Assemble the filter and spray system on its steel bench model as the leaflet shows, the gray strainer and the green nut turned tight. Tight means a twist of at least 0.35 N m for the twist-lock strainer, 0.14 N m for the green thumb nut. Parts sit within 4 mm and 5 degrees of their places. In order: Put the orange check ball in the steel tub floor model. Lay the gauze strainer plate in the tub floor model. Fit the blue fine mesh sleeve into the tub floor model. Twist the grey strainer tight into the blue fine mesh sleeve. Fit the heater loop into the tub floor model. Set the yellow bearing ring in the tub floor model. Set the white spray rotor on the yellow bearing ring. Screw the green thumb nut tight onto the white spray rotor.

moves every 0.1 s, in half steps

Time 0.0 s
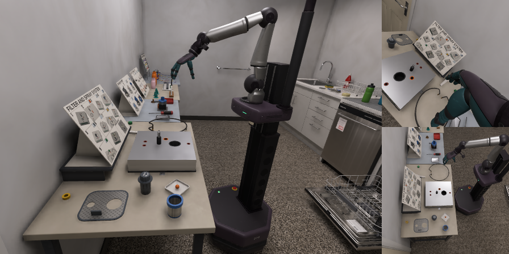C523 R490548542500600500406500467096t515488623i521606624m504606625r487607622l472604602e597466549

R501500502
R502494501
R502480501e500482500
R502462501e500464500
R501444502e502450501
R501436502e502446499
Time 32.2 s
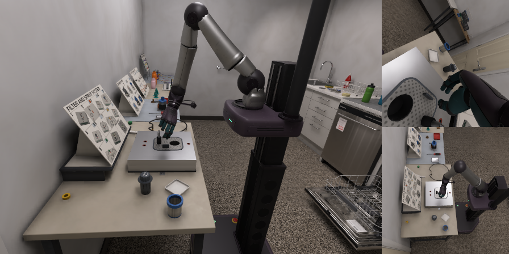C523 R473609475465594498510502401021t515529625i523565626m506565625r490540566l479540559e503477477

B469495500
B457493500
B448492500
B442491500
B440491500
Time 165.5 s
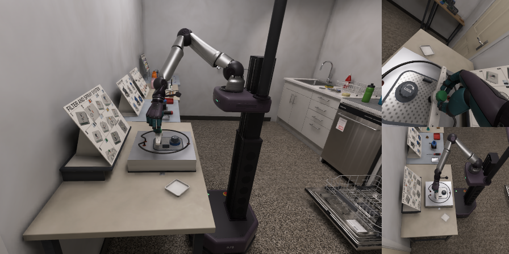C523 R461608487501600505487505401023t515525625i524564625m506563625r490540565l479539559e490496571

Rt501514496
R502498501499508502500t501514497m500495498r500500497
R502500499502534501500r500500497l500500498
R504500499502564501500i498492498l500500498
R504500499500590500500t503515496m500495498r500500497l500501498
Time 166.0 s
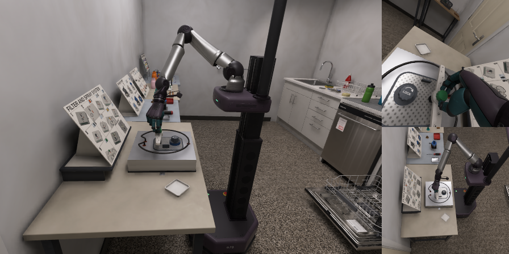C523 R461608487502600506473506404021t513526624i524563625m506562625r491540561l479540555e491489565

R502500501500606500500t504516496m500494498r500500497l500501498
R499498502499614502500t506518495i499492498l500501498
R499496502501616502500t507519495m500493498r499501498l500501498
R499496504501616504500l500501498
R499496504501610504500
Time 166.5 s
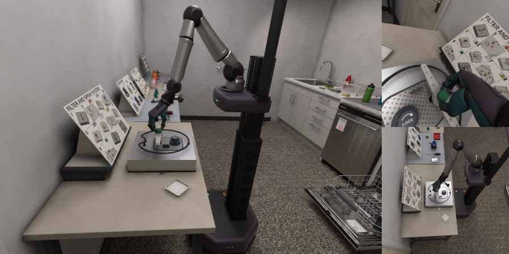C523 R461608488506600503415507448020t512527624i524562625m506562625r490541557l478541552e501472525

R501496502501602504500t507519495m500492497r500502499
R501498502501594502500
R502498501501576502500
R502498499501558502500e582524375
R502498499501544502500
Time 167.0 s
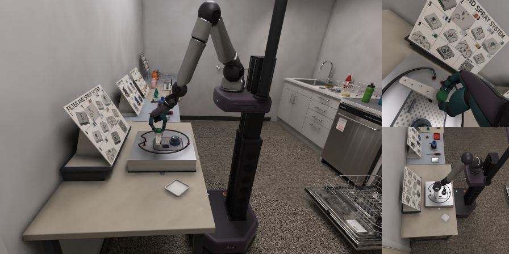C523 R461608488506600500400506506021t514527624i524563626m507562625r490542556l478542551e518473493

R504500501502536501500
R504504501500534500500e612574359
R502502501500532500500
R499498496499530502500t503518495i498490497
R500494494499530502500
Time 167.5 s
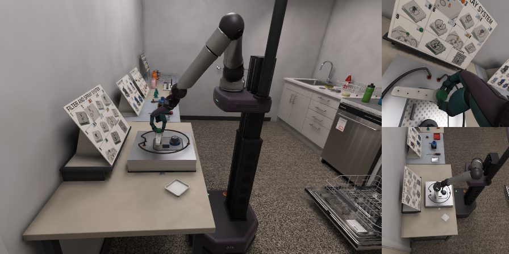C523 R462608489506600499405506530020t516527624i524563626m507561624r490542556l478542551e540488466

R499494496499532502500
R499496498499546502500
R501496498499564502500e587656439
R501496498501580502500
R501496498502598501500
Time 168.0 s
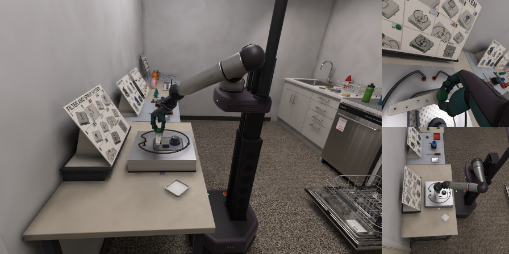C523 R462608488505600496420506560020t514527624i524563626m507562625r490542556l478542551e558515452

R500496500502618501500e497628481
R502496501502634501500
R502496501502642501500e425572500
R502496501502634501500
R500496500502618499500
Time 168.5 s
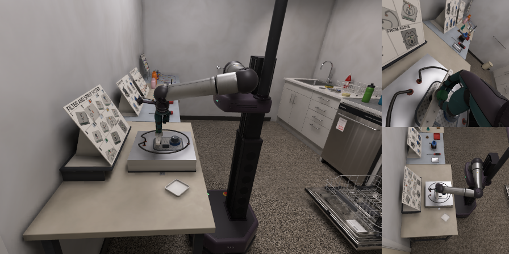C523 R462608488500600494494506600020t513528624i524564626m507563625r490542556l478542551e551534450

R500496500502586499500t507517495m499490496
R501496502501552498500
Rt509516495m499488495
hold
hold
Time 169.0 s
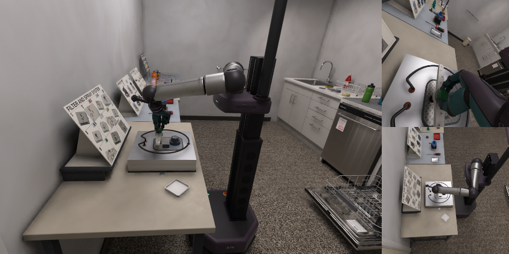C523 R461608488498600495531505595021t513528624i524563626m507565626r490542556l478542551e542534451

hold
R504498501500506500500
R504498501500520500500t509524492i497486495m499484493
R504498501500538500500t509527490i497485494m499483492
R504498501500556500500
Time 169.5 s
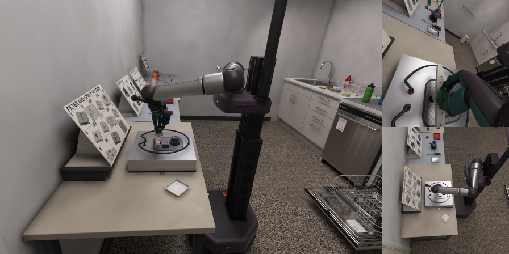C523 R462608488497600495539505592020t514528624i524562626m507565625r490542556l478542551e540534452

R504496501498568499500e439500517
R504496501498568499500
R504496499499560498500t511527490m498482492
R504496499501542498500
hold
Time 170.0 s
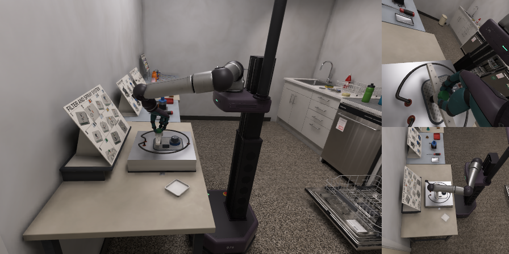C523 R461608489496600497572505569018t520530624i524560625m507566625r490542556l478542551e530534454

R507496496t502524491m498480491
R508496494498506499500t495519493m498480491
Rt492518493i498490496m499485494
hold
Rt495517493
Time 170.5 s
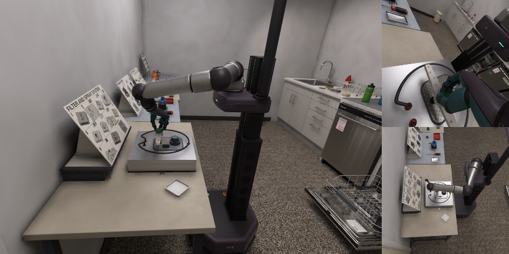C523 R461608489495600497575505565008t527538622i523558624m506564625r490542556l478542551e529534455

Rt494509497i499497498m500491496r500500502l500499501
Rt492494501i500507501m500501499r500499504l500499503
Rt490484503i501514501m500508500r500499506l501497506
Rt489482503i500514501m500508500r500499504l501498507
Rt488485501i500510500m500507500
Rt495494500i500503500m500503500r500500502
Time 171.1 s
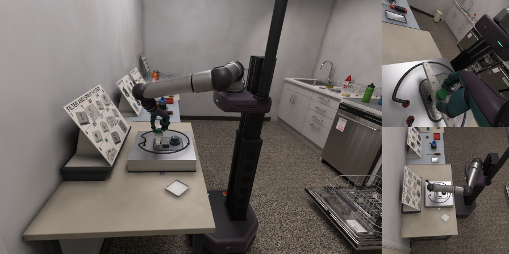C523 R462608487496600497575505566038t516520625i524574625m506573625r490541562l479539558e530533454

Rt498500500
R501498504501494498500t501502500i500499500m500499500r500500502
R501496502504470495500r500500502
R502494501508440494500
R500494500507412496500r500499501e570514478
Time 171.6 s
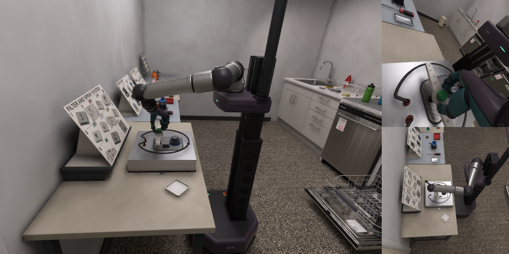C523 R462608488498600498566503575039t515520625i524574625m506573625r490541565l479539559e531533454

R501496502505398497500r500499501
R501500502504402499500
R501502504502418499500e580510482
R501502504502446501500
R501500504502470501500
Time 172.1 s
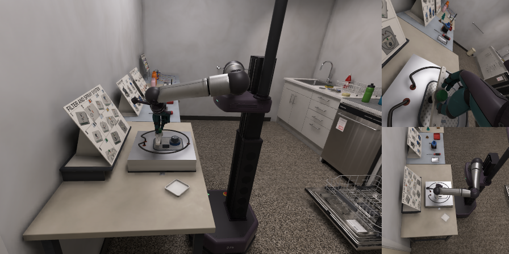C523 R462608488500600500512500599039t515520624i524574625m506573625r490540566l479539559e546535450

hold
hold
hold
hold
Rt500505500i500496500m500495500
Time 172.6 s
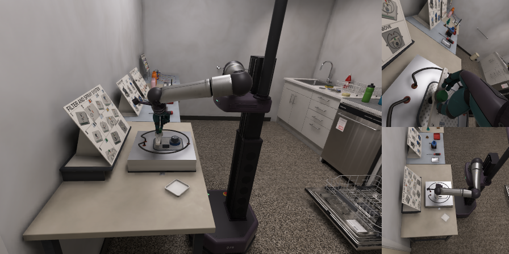C523 R462608488500600500507500600038t515520624i524574625m506573625r490540566l479539559e548536450

hold
Rt500505500i500496500m500495500
Rt500505500i500496500m500495500
Rt500504500i500496500m500495500
Rt499500500i500496500m500495500
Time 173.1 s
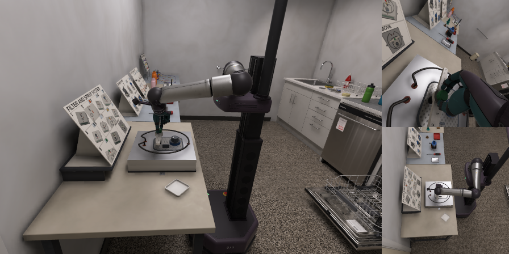C523 R462608488500600500507500600025t515526625i524567625m506565626r490540566l479539559e548536450

Rt500499500i500496500m500500499
Ri500496500m500500499
Ri500495500
Rt501512498i499496499m500494499r500500499
Rt501520494i498492497m499490497r500500497l500500498
Rt502522493i498491496m499490496l501500497
R502500501500504500500i498490497m499489496r500500497
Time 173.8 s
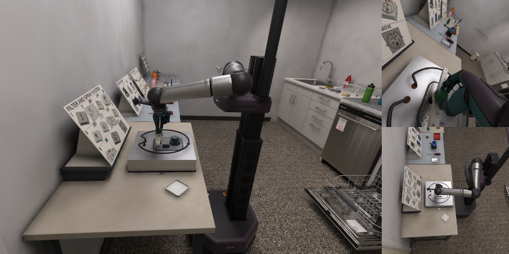C523 R462608488500600500507500600021t515528624i524564625m506564625r490540564l479539558e548536450

R501498502500520500500t502520494m500489496r500500497l501501497
R501498502500538500500r500500497
R501498502500558500500t502522493i498487496m500487495r500500497l500500498
R504498501498572499500t504525491i498487495m500486494r500500497l500500498
R504498501498582499500t507528490i498486495m499484493l500500498e424500519
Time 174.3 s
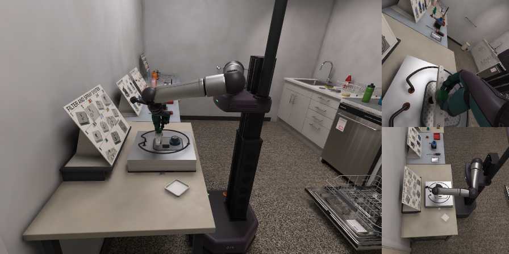C523 R461608488500600501533500594020t511529624i524563625m507565625r491540559l479539554e541535451

R506498502498584499500r500501498l500501498
R506498500500576500500t510527491
R504496499500562500500t512527491r499501499l500501499
R504496501500542500500
R504496501t515526491m500484493r499501499l500501499
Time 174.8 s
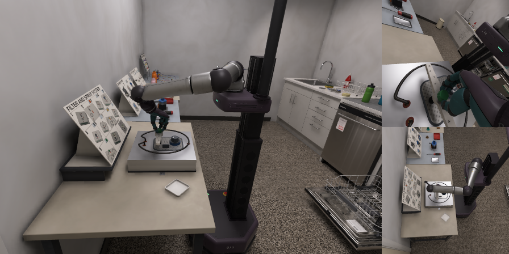C523 R461608488500600501572500569017t506530623i526562625m506564625r490541557l479541552e529535455

Rt517526490i496487495
hold
Rt518527490i496486495r500502499
Rt516526490i496483494
Rt512520494i496487496m499490495r500501500
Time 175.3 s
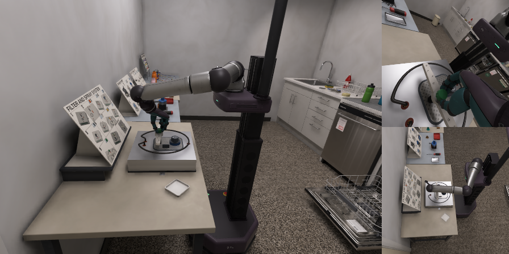C523 R462608487500600500575500566017t510531623i525564625m506562625r490543556l478541551e528534455

Rt504507499i499496499m500496499r500499500
Rt500499500i500501500m500501500
Rt500497500i501503500m500503500r500499500
Rt501495500i500505500m500505500
Rt504490500i499510499m500510499r500499504l500500503
